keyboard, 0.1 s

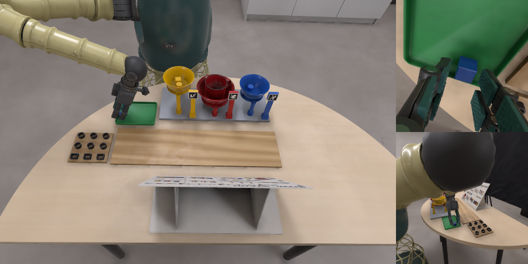R -288 786 662, -41 91 -3, 7 0 -100, 37. Camera 827, 3 81 58, 100 -4 0

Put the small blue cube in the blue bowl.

> x37
